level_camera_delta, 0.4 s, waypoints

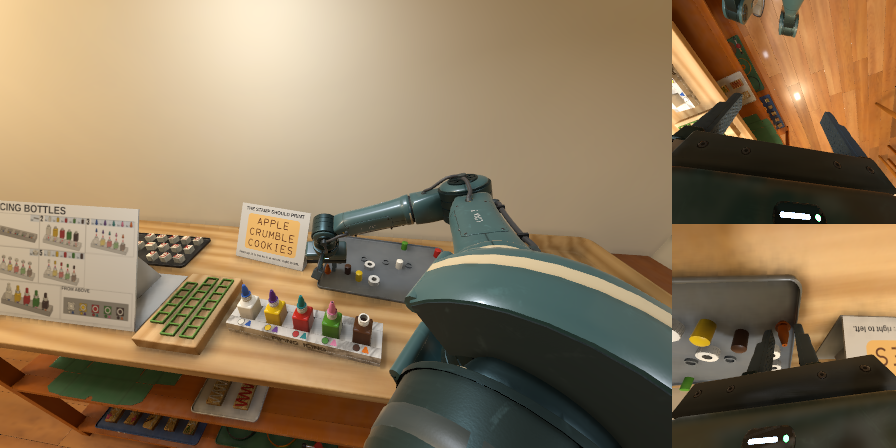R -26 486 531, 0 93 37, -100 0 0, 28. L -318 237 -13, 0 100 0, -67 0 -74, 110. Base. Head -48 31. Camera 517, 0 52 85, 100 0 0

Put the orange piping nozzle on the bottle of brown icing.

R500502500500500501500 B500500500
